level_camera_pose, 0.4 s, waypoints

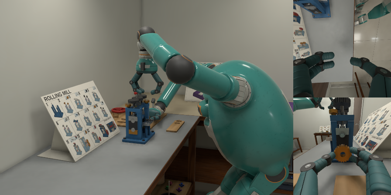R -1 506 1773, -31 -1 -95, -95 -4 31, 32, tips 0 -24 144, 12 25 146, -12 24 146. L 0 294 1385, 0 100 -1, 90 -1 -43, 34, tips 0 26 130, 12 -25 130, -12 -25 130. Base. Camera 1369, 0 22 98, 100 1 0
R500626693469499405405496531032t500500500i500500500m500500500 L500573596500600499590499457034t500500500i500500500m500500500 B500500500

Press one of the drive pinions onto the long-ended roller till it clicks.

R499627692468497405405500532017t500532485i500472490m500474490
